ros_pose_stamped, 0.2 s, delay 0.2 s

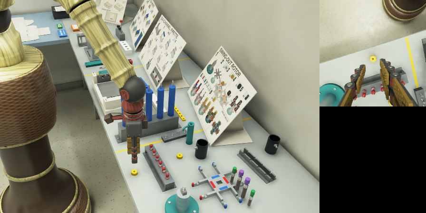R 423 -539 107, 0 1 -100, 25 97 1, 36. Base. Camera 206 -1293 886, 31 75 -59, 93 -36 3
pose: {position: {x: 0.4233, y: -0.5388, z: 0.1068}, orientation: {x: -0.124, y: -0.992, z: -0.005, w: 0.002}}
gripper: {position: 0.0357}
base: {forward: 0.0000, left: 0.0000, turn_left: 0.000}

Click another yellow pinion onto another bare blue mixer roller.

pose: {position: {x: 0.4237, y: -0.5380, z: 0.0713}, orientation: {x: -0.124, y: -0.992, z: -0.001, w: 0.000}}
base: {forward: -0.0001, left: 0.0000, turn_left: 0.000}
